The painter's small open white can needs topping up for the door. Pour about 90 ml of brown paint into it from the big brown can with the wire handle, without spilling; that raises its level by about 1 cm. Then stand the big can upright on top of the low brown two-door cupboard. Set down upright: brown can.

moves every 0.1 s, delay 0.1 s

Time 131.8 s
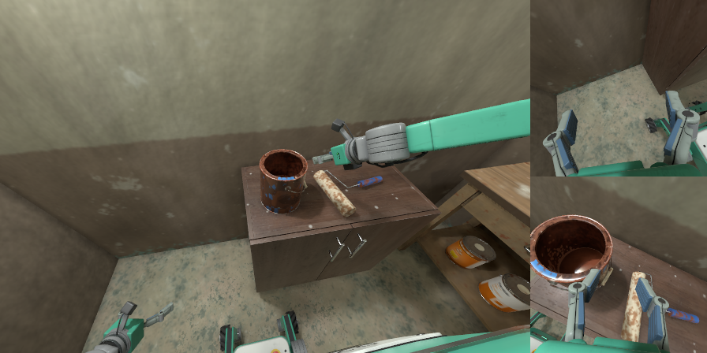C544 R551589366471570566591497542056e637516300 L406675281500571571600500500116e352584203 E490545

R513495487
R505498495
hold
hold
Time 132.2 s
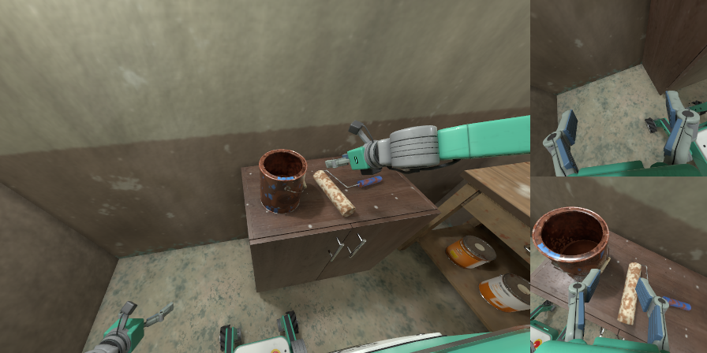C544 R557587360471570566591498542056e643517292 L406675281500571571600500500116e352584204 E490545

hold
hold
hold
hold
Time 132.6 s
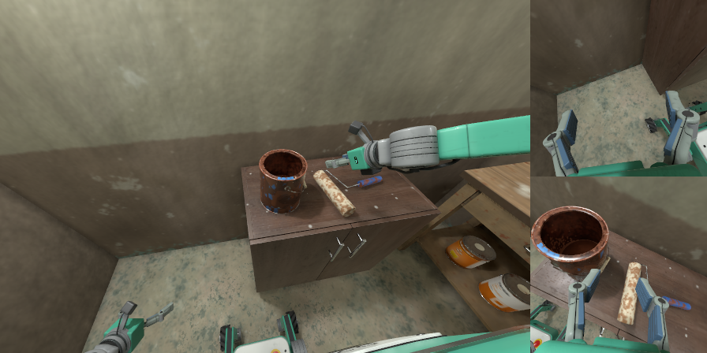C544 R557588360472570566591498542056e643517292 L406675281500571571600500500116e352584204 E490545

hold
hold
hold
hold
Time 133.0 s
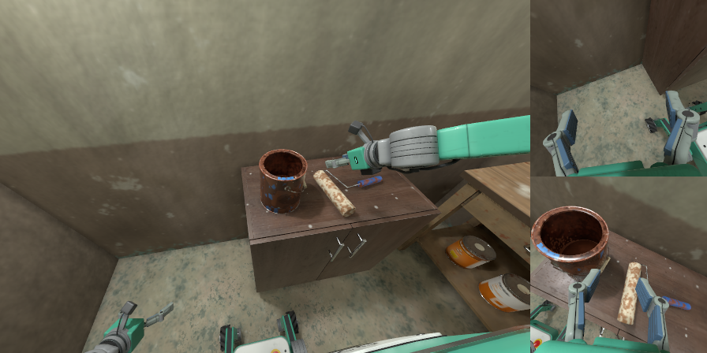C544 R557588360472570566591498542056e643517292 L406675281500571571600500500116e352584203 E490545

hold
hold
hold
hold
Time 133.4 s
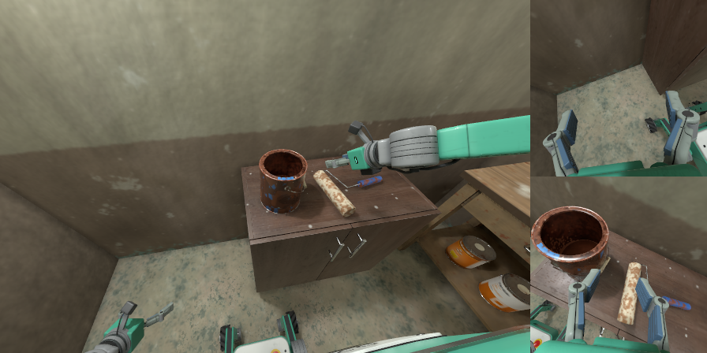C544 R557588360472570566591498542056e643517292 L406675281500571571600500500116e352584203 E490545

hold
hold
hold
hold
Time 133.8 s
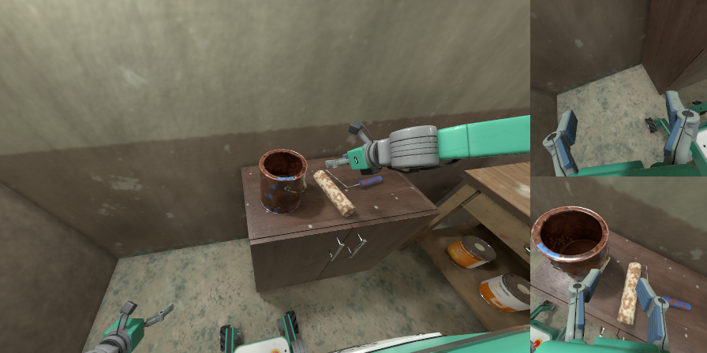C544 R557588360472570566591498542056e643517292 L406675281500571571600500500116e352584203 E490545

hold
hold
hold
hold
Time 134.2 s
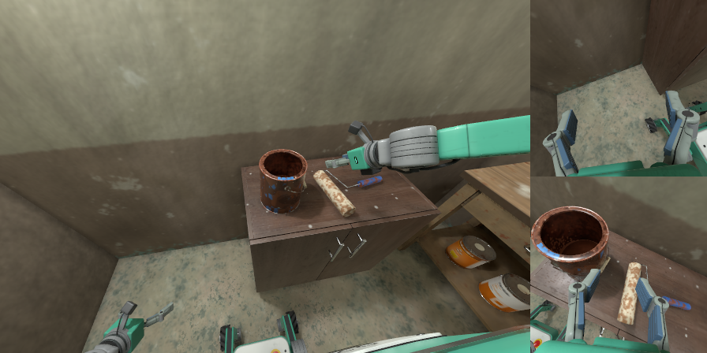C544 R557588360472570566591498542056e643517292 L406675281500571571600500500116e352584203 E490545

hold
hold
hold
hold
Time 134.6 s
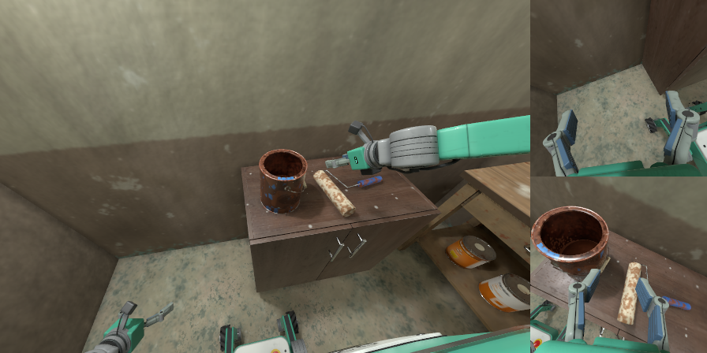C544 R557588360472570566591498542056e643517292 L406675281500571571600500500116e352584203 E490545

done
